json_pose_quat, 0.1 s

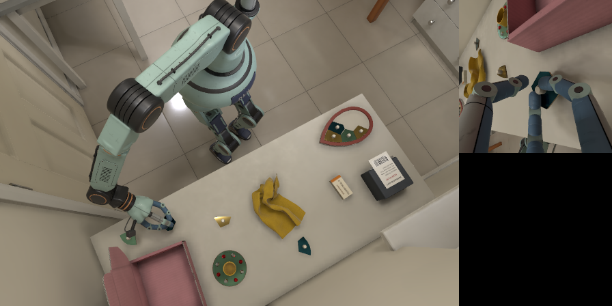R 165 -554 816, 77 15 -62, -61 -13 -78, 16, tips 0 -19 147, 13 6 146, -13 6 146. Base. Camera 365 -456 1933, -16 20 -97, 78 63 0
{"arm": {"position": [0.165, -0.554, 0.816], "rotation": [0.332, -0.699, 0.569, -0.278], "gripper": 0.016, "thumb": [0.000, -0.019, 0.147], "index": [0.013, 0.006, 0.146], "middle": [-0.013, 0.006, 0.146]}, "base": [0.000, 0.000, 0.000]}

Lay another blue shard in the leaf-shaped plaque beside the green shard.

{"arm": {"position": [0.165, -0.554, 0.820], "rotation": [0.333, -0.699, 0.568, -0.278], "gripper": 0.001, "thumb": [0.000, -0.019, 0.146], "index": [0.007, 0.005, 0.143], "middle": [-0.008, 0.005, 0.143]}}
